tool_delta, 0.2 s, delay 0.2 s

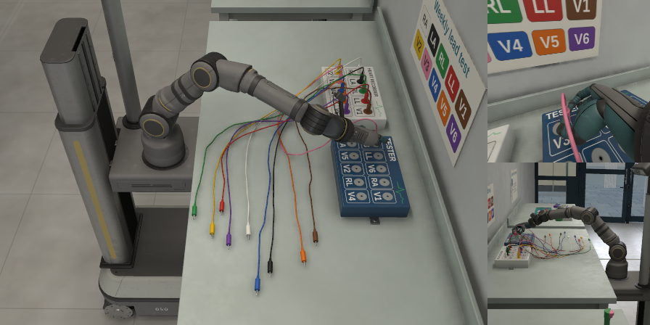R 351 983 1038, 48 64 60, 78 0 -62, 3, tips 15 28 91, 16 48 92, 5 38 53. Base. Camera 1917, -1 72 69, 100 1 0

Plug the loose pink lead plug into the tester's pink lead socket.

R507499521499497499497t501504498i500496498m500500500 B500500500
